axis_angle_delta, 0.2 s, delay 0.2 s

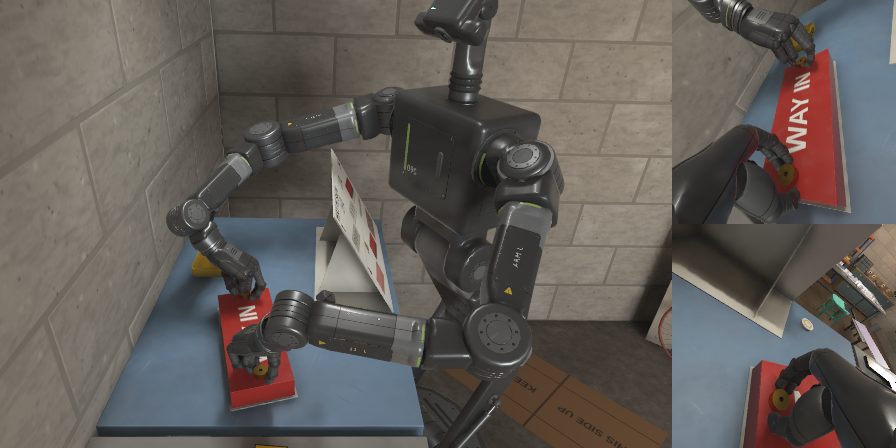R 457 -126 63, 0 -2 -100, -82 58 -1, 30, tips 15 24 124, 24 69 125, 6 69 125, -10 41 59, -22 41 52. L 506 121 63, 0 1 -100, -34 94 1, 30, tips 15 -24 124, 24 -70 126, 6 -69 125, -10 -42 58, -21 -40 53. Base. Camera 707 760 750, -42 -77 -49, -88 47 3

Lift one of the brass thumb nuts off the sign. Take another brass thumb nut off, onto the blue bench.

right position: 0.0 -0.1 0.0; rotation: 0.01 0.00 -1.00 47.0; gripper: 3.0; thumb: 0.1 0.0 0.0; index: 0.0 0.0 0.0; middle: 0.0 0.0 0.0; ring: 0.0 0.0 0.4; little: 0.1 -0.1 0.7
left position: 0.0 -0.1 0.1; rotation: 0.00 0.00 -1.00 47.5; gripper: 3.1; thumb: 0.0 0.1 0.0; index: 0.0 0.0 0.0; middle: 0.0 0.0 0.0; ring: 0.0 0.2 0.7; little: 0.0 0.0 0.4
base: 0.0 0.0 0.0
